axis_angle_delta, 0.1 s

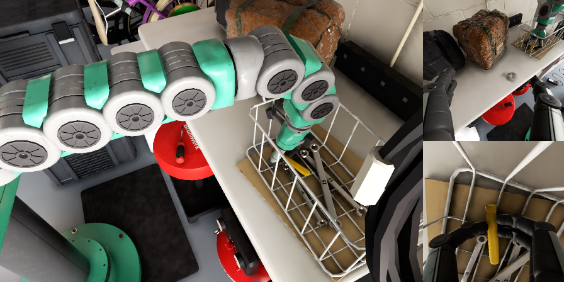R 820 -82 781, -4 13 -99, 85 53 4, 12, tips 0 -17 129, 12 12 131, -12 13 130. L 538 328 1070, 78 -26 -57, -40 -91 -13, 126, tips 0 75 145, 12 -74 147, -12 -74 147. Camera 571 -488 1385, 10 64 -76, 97 -22 -5

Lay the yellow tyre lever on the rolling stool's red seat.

right position: 0.0 0.0 -0.1; rotation: 0.68 0.70 -0.22 0.1; gripper: 0.0; thumb: 0.0 0.4 -0.1; index: 0.0 -0.4 -0.2; middle: 0.0 -0.3 -0.1
left position: 0.0 0.0 0.0
